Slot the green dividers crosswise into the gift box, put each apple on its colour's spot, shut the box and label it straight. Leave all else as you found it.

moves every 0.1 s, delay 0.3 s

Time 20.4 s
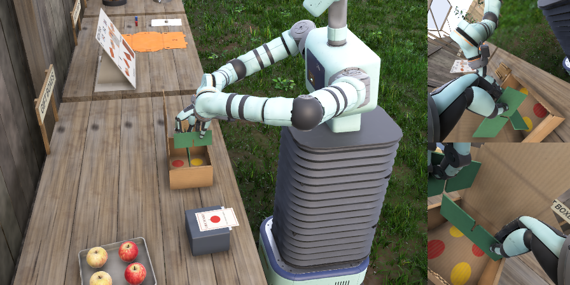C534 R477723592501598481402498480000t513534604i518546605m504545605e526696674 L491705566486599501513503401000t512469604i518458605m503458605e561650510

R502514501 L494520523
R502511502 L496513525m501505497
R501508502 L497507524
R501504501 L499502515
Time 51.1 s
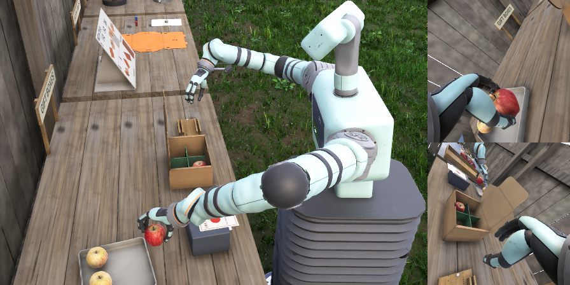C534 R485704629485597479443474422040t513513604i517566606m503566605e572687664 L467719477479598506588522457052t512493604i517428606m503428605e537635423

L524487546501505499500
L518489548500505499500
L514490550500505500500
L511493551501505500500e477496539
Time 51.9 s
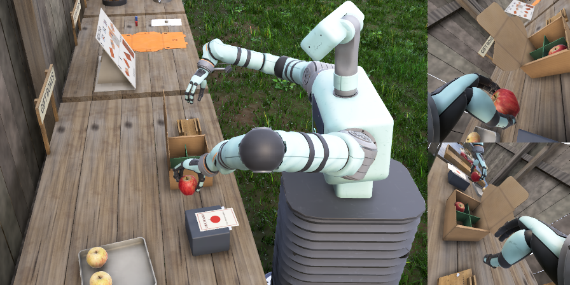C534 R485704629485597479443474422040t513513604i517566606m503566605e572687664 L484711517481598509581521445052t512493604i517428606m503428605e526628442

L493498551501507501500e489504546
L491500551501507501500e491507545
L489501550501506500500e494509547
L486501549501506500500e498508548
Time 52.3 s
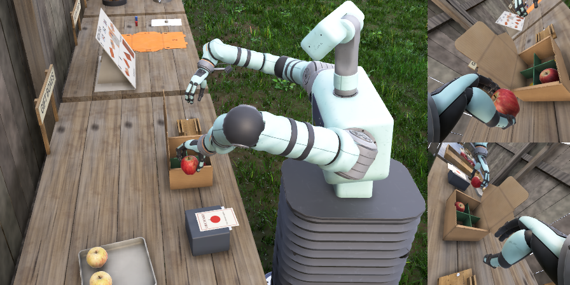C534 R485704629485597479443474422040t513513604i517566606m503566605e572687664 L483710543482598511574521436052t512493604i517428606m503428605e517627467

L484502548501506501500
L483503548500505501500
L483503546500505501500
L485501539501504501500e508518542
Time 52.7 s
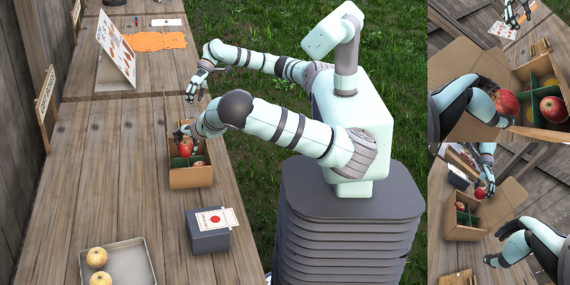C534 R485704629485597479443474422040t513513604i517566606m503566605e572687664 L478712567484598512568520430052t512493604i517428606m503428605e516630489

L488500529501503501500e505520529
L493499514501502501500
L497498503
hold
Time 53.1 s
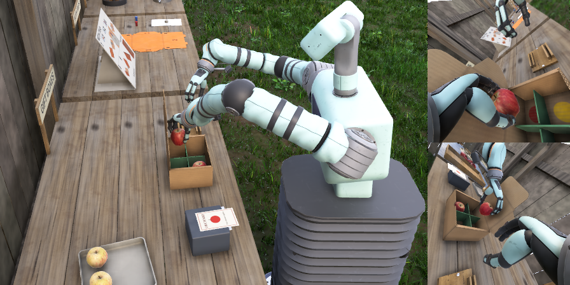C534 R485704629485597479443474422040t513513604i517566606m503566605e572687664 L472714585484598513564520425052t512493604i517428606m503428605e520634505

L501498498501500501500
hold
hold
L502510497
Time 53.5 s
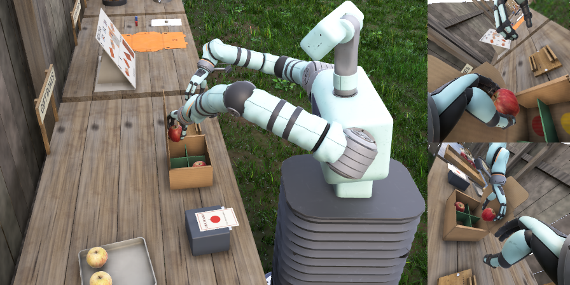C534 R485704629485597479443474422040t513513604i517566606m503566605e572687664 L470714589484598514562521424052t512493604i517428606m503428605e521637509

L502522497e491526494
L502530497e491533495
L501534497e494535499
L502533498e497533502
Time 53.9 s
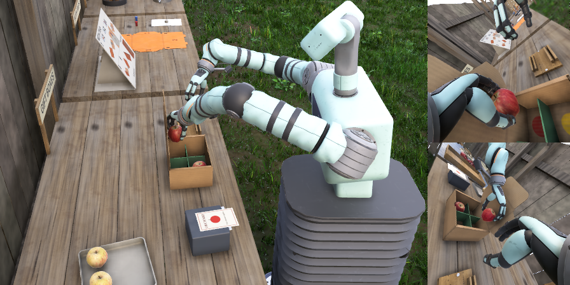C534 R485704629485597479443474422040t513513604i517566606m503566605e572687664 L470718589484598514562521424052t512493604i517428606m503428605e518643507

L502528499i501506500m500504500e499530503
L502521499e500524503
L502515499500500500500t500492500i500505500m500503500e502516503
L501508498t500497500i499502500m500501500e502510503
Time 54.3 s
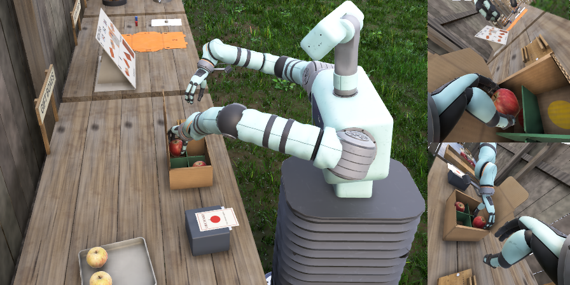C534 R485704629485597479443474422040t513513604i517566606m503566605e572687664 L470733588484598514562521425052t512493604i518428606m503428605e516657506

L501503498t500501500i499499500m500500499
Lt500501500i499498500m500499500
Lt500502500i500498500m500498500
Lt500502500i500498500m500497500
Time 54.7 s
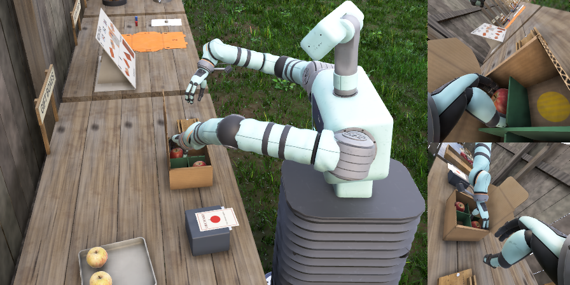C534 R485704629485597479443474422040t513513604i517566606m503566605e572687664 L470739588484598514562521425053t512493605i518428606m503428605e516661507

Lt500502500
hold
Li500501500
L502497498
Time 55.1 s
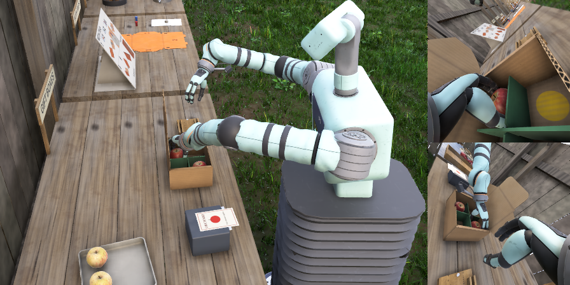C534 R485704629485597479443474422040t513513604i517566606m503566605e572687664 L470739588484598514562521425057t512495604i518425606m503426605e516662507

L502497497
hold
hold
hold
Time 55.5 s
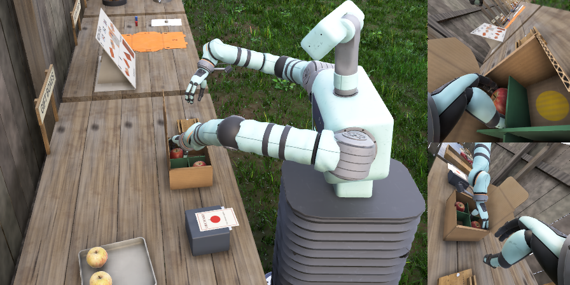C534 R485704629485597479443474422040t513513604i517566606m503566605e572687664 L470739588484598514562521425059t512496604i518426606m503425605e516662506

hold
hold
hold
L502484498
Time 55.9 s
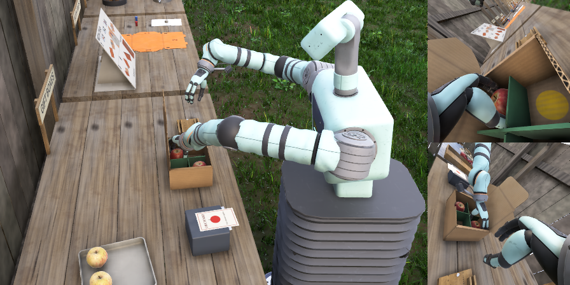C534 R485704629485597479443474422040t513513604i517566606m503566605e572687664 L470739588484598514562521425059t512496604i518426606m503424605e516662506

L503469498t500503500i500497500m500497500
L506458496t500507500i500493500m500493500
L509453491500499500500i500493500e501457491
L516459479500495500500
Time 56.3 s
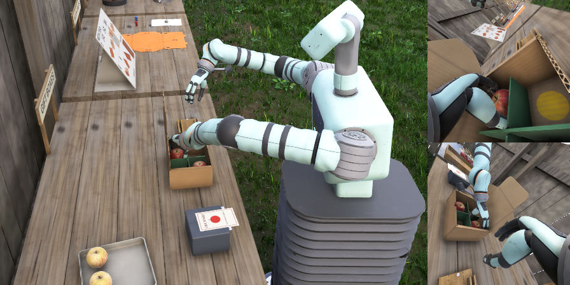C534 R485704629485597479443474422040t513513604i517566606m503566605e572687664 L470735588484598514562521425059t512496604i518426606m503424605e516656505

L522467467501490500500
L525471462502489500500
L526474460501489500500e501474467
L526475460501489500500e505474470
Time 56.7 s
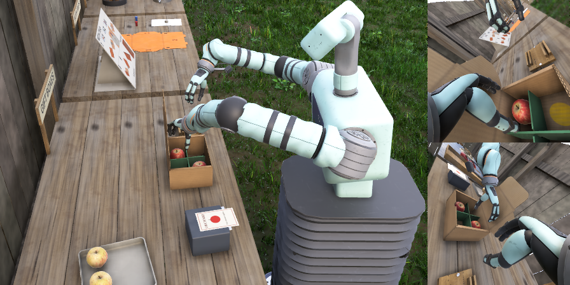C534 R485704629485597479443474422040t513513604i517566606m503566605e572687664 L475717582482597514566522428073t512503604i518418606m503418605e514640494

L525476460501489500500e508473472
L521478457501488500500
L515481453501488500500
L504488450500489500500
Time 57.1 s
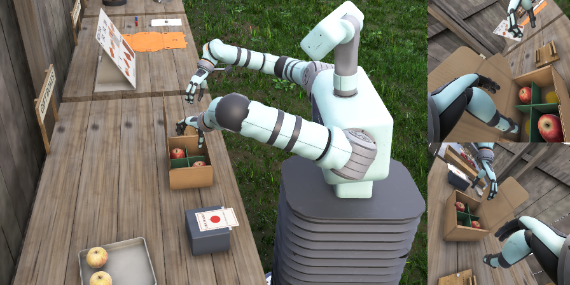C534 R485704629485597479443474422040t513513604i517566606m503566605e572687664 L485706565479597514577525441073t512503604i518418606m503418605e516628479

L494494449500489500500e509493464
L487499450501489500500e508500465
L481503452501490500500e507506465
L477506454501489500500e506509470
